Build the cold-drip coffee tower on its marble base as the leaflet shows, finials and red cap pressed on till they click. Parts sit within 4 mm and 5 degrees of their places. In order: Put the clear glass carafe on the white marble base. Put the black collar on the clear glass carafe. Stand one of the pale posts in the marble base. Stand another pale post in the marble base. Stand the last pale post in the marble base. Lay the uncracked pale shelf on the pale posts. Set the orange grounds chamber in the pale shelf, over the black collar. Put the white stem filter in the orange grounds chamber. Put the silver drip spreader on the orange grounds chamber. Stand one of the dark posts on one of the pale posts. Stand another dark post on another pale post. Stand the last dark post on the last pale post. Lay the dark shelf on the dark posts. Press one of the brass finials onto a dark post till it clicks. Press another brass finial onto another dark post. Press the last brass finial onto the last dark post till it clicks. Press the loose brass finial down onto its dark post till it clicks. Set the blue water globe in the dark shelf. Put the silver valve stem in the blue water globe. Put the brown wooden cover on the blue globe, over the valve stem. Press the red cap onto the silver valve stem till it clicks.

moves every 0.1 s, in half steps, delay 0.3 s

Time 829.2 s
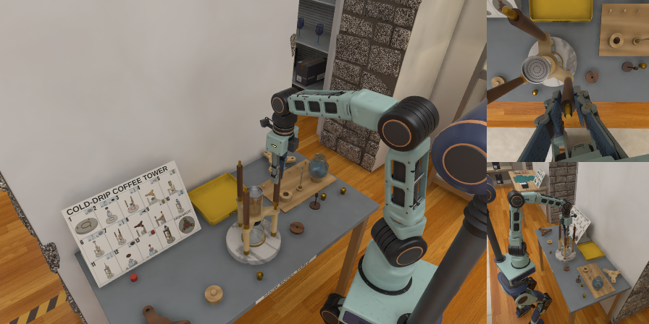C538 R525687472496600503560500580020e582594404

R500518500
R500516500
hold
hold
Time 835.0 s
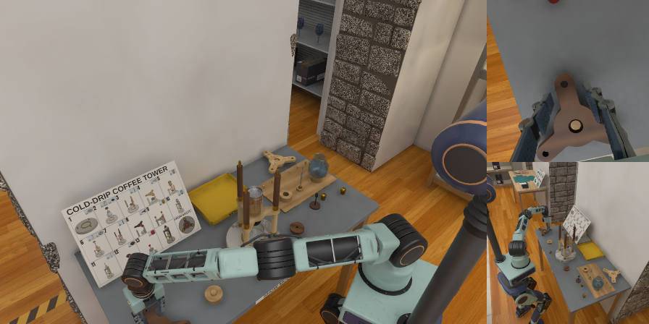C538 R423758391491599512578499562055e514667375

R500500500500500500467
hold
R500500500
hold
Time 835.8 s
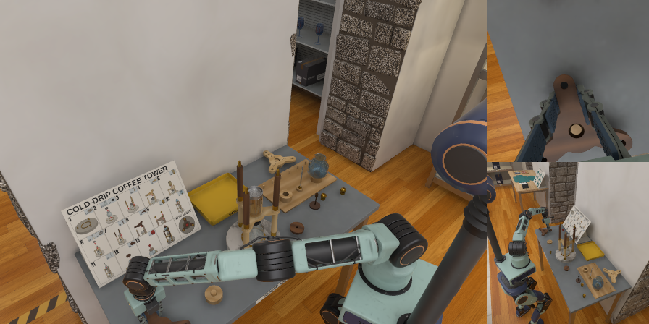C538 R423761391491599512578500562032e514668375

R500478500
R503454503
R515430513
R530420527e524428486
R542416537e531418487
R551422542e535418492
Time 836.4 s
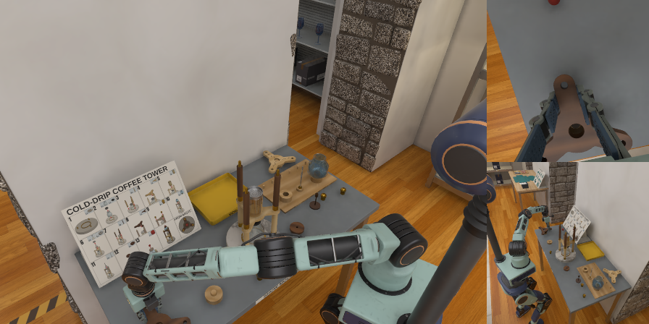C538 R424754391491599512578500562032e515665374

R556426549e537420499
R556426551e537426505
R556428551e539432509
R556426551e541434510
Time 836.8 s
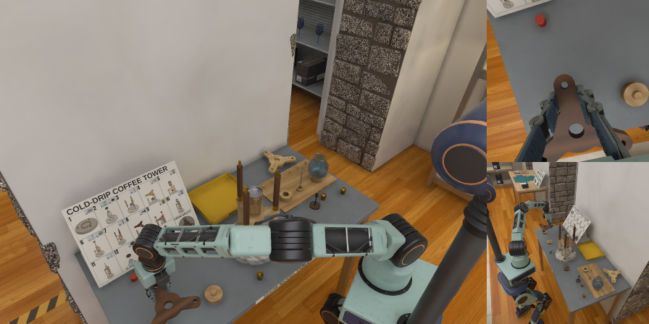C538 R433737400490599512578501562032e522647371

R558426553e541438513
R558426553e543442517
R559428551e544446518
R557428550e543450520
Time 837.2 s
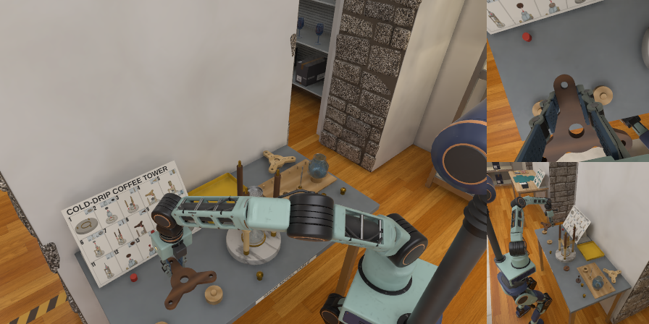C538 R446721411490599512578500562032e531631373

R556428551e542454522
R556428551e543456523
R556430551e543460523
R551434548e541466523
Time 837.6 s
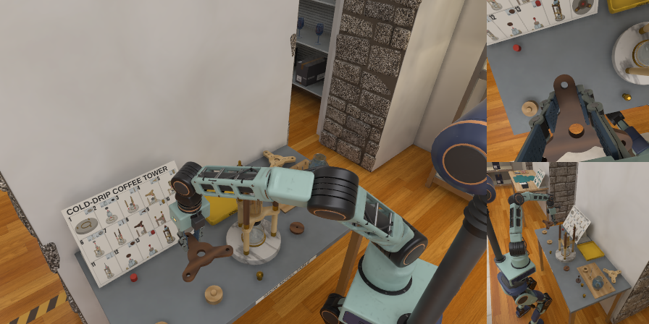C538 R458705422490599512578500562032e541618377

R540448536498500499500e530476520
R528462526
R514482514
hold
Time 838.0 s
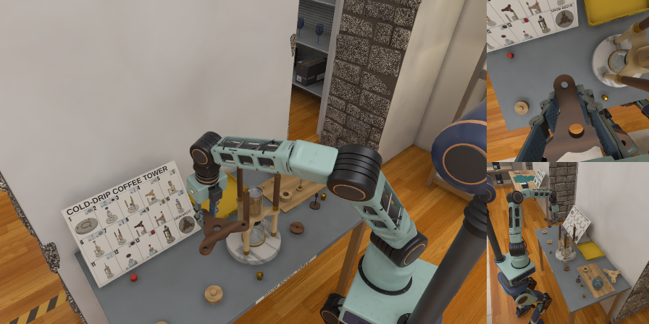C538 R470691433490599512578500562032e551609382

hold
hold
R515478513
R531456528
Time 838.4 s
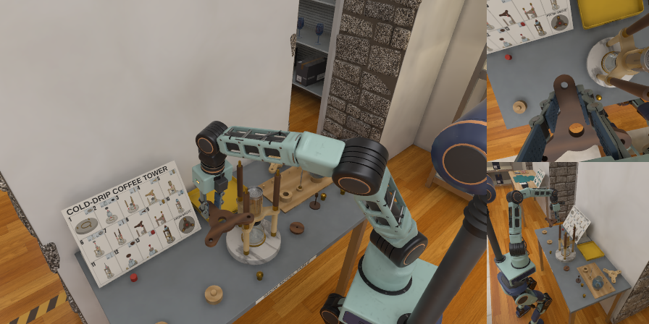C538 R472687436491599512578500562032e554607384

R545442543
R550440549
R555442550
R559448551
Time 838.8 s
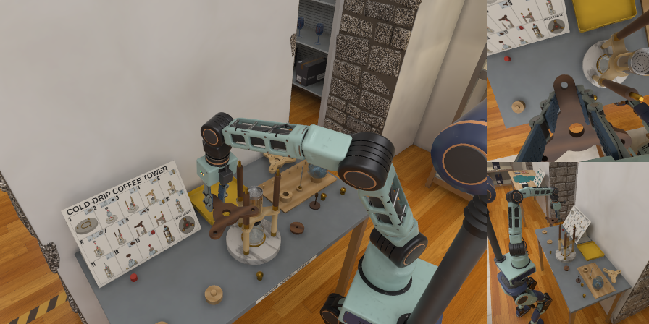C538 R477681440490599512578500562032e557604385

R566464555
R572480557e542482522
R574496558
R567510550
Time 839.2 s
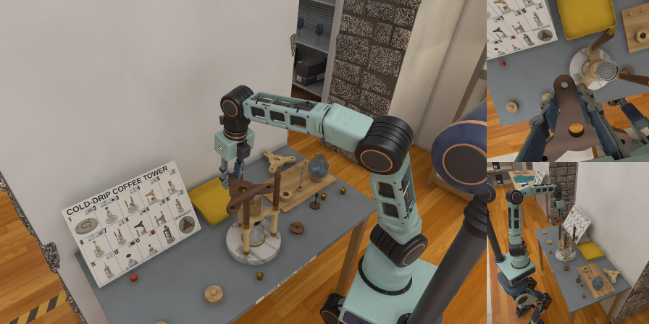C538 R489669451490599512578501562032e567599391

R558514543
R543512530
R521506515
hold
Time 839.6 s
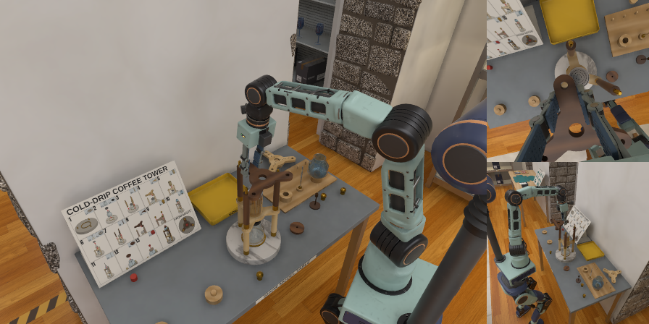C538 R505670463490599512578500562032e577596397

hold
hold
hold
R480500525498500499500
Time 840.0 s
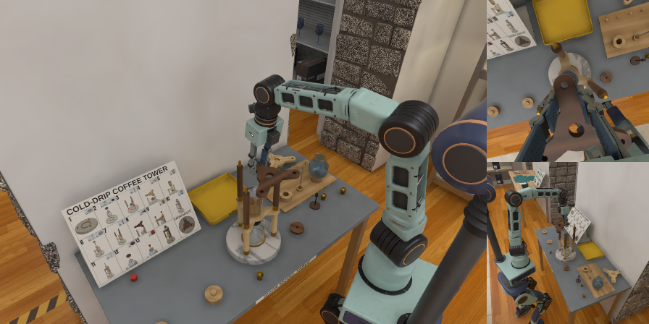C538 R509671466491599512578500562032e580595399

R461500548
R453506557498500496500
R461506551
R472506537500498500500
